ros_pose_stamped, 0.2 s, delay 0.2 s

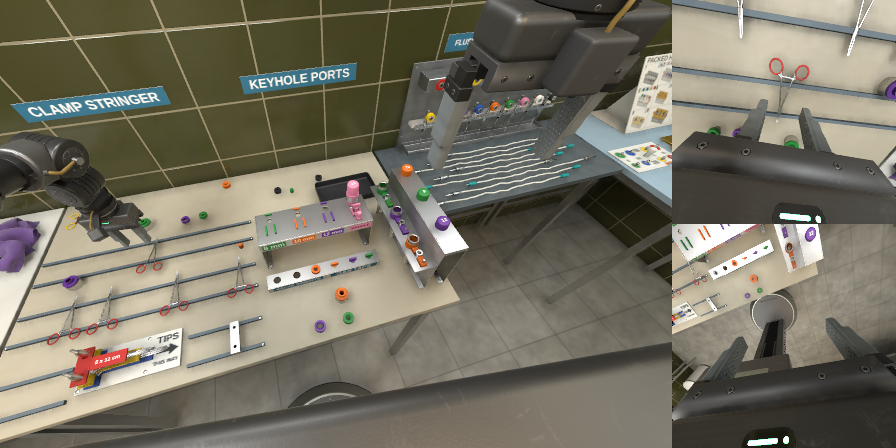R 327 -205 523, 0 0 -100, 0 -100 0, 110. L 606 476 94, 0 0 -100, -4 100 0, 45. Base. Camera 124 -11 692, 61 -9 -79, -14 -99 0
right_pose: {position: {x: 0.3267, y: -0.2053, z: 0.5230}, orientation: {x: -1.000, y: 0.000, z: -0.001, w: 0.001}}
right_gripper: {position: 0.1100}
left_pose: {position: {x: 0.6057, y: 0.4758, z: 0.0942}, orientation: {x: 0.021, y: -1.000, z: 0.001, w: 0.000}}
left_gripper: {position: 0.0449}
base: {forward: 0.0000, left: 0.0000, turn_left: 0.000}

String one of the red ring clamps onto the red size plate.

right_pose: {position: {x: 0.3272, y: -0.2051, z: 0.5229}, orientation: {x: -1.000, y: 0.000, z: -0.001, w: 0.001}}
left_pose: {position: {x: 0.6086, y: 0.4753, z: 0.0361}, orientation: {x: 0.020, y: -1.000, z: 0.001, w: 0.001}}
left_gripper: {position: 0.0355}
base: {forward: -0.0002, left: 0.0000, turn_left: 0.000}
